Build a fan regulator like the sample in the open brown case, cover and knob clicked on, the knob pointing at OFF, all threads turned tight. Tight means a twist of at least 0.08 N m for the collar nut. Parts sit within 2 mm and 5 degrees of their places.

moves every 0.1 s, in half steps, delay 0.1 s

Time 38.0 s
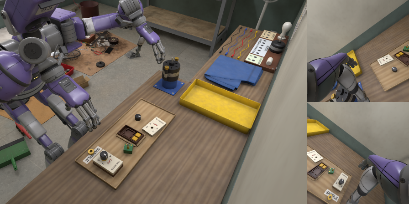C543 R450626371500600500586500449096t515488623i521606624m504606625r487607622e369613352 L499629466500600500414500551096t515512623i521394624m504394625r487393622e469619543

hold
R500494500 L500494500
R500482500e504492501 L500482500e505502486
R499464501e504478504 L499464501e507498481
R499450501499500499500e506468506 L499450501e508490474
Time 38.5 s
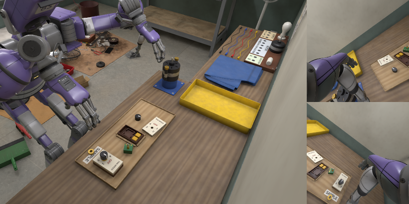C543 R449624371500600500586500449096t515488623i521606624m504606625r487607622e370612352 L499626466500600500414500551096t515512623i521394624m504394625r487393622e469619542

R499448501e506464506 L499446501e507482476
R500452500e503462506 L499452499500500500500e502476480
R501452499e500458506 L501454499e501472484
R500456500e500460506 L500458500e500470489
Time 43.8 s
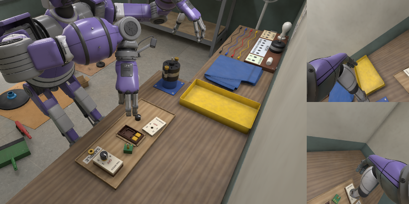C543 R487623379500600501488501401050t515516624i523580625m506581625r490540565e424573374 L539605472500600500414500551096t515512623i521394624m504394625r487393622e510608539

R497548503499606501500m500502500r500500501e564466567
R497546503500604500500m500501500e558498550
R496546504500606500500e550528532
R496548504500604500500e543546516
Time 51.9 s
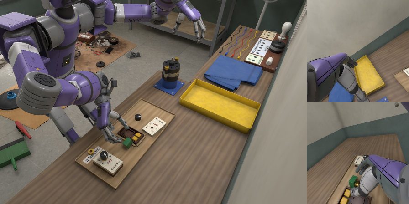C543 R476673392572566478456519412050t515514624i524580626m506579626r490540566e426606368 L539605472500600500414500551096t515512623i521394624m504394625r487393622e510609539

R494506497504520479500
R497504497501512487500
R500502497500506494500
R500500500
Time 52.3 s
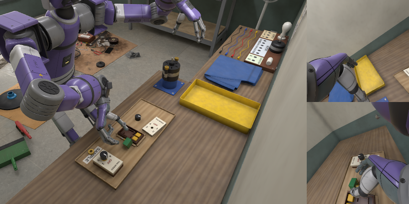C543 R475673391577556470448527419050t515515624i524580626m506579626r490540566e426609368 L539605472500600500414500551096t515512623i521394624m504394625r487393622e510609538

hold
hold
R514520494t500502500i500498500m500498500
R525538488t500506500i500494500m500494500
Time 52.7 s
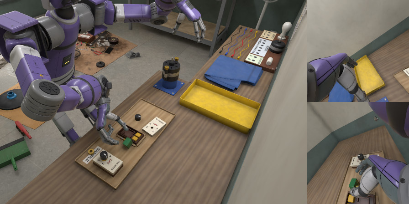C543 R475673390577556469448527419050t515515624i524580626m506579626r490540566e426610368 L539605472500600500414500551096t515512623i521394624m504394625r487393622e510609538

R525540488500502500500
R520528491t500505500i500493500m500494500
R510514496t500504500i500493500m500494500
Rt500504500i500493500m500494500
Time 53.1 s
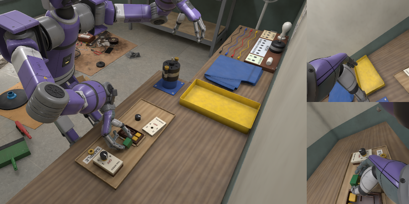C543 R480681388577556468447527420035t515521624i524571626m506571626r490540566e428613370 L539605472500600500414500551096t515512623i521394624m504394625r487393622e510609538

Rt500504500i500493500m500494500
Rt500504500i500493500m500494500
Rt500499500i500498499m500494500
Rt501508498i499495498m500497498r500500499
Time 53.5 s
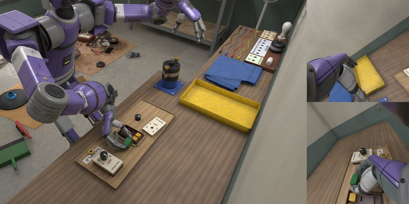C543 R480681388577556468447527420029t515522625i524566627m506566626r490540566e428613370 L539605472500600500414500551096t515512623i521394624m504394625r487393622e510609538

Rt501517496i499492497m500495497r500500497
Rt502524494i499489497m499492496
Rt502522494r500500497
R500496500499498501500i498489497r500500497
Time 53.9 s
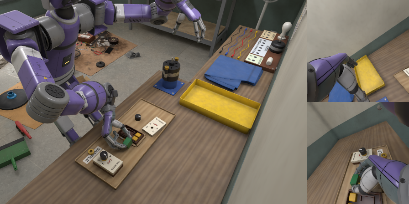C543 R480681388577556468447527420027t515524624i524565626m506566625r490540563e428613370 L539605472500600500414500551096t515512623i521394624m504394625r487393622e510609538

R499492499499496504500i498488497
R499482496497492511500r500500497
R497476494495486520500
R500478494492474534500m500491496r500501497
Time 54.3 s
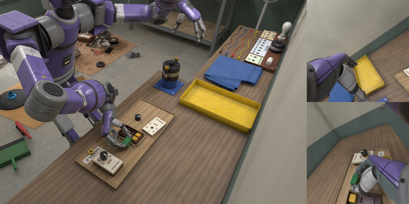C543 R480678388575559470449523417027t515524624i524565626m506566625r490540560e427611369 L539605472500600500414500551096t515512623i521394624m504394625r487393622e510609538

R501488496490468545500
R503492497488464550500
R503494497488464550500m500491497r500501498
R503494497488464550500
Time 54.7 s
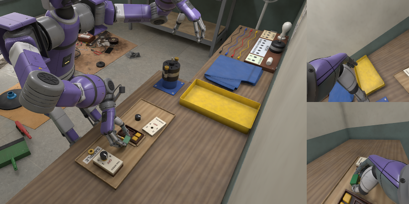C543 R479677387556581482468501405027t515524624i524565626m506566625r490542557e427600369 L539605472500600500414500551096t515512623i521394624m504394625r487393622e510609538

R504496499488462550500e513450512
R506496500488462550500
R506496500487462551500
R504498499487464551500e512480511
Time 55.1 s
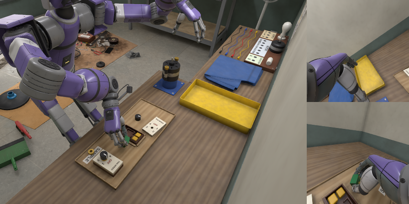C543 R479676387528595485497486401027t515524624i524565626m507566625r490542556e430591372 L539605472500600500414500551096t515512623i521394624m504394625r487393622e510609539

R504502499488464550500e510494507
R504506499488464550500e511500508
R503506500488462550500e511510508
R504508501488462553500
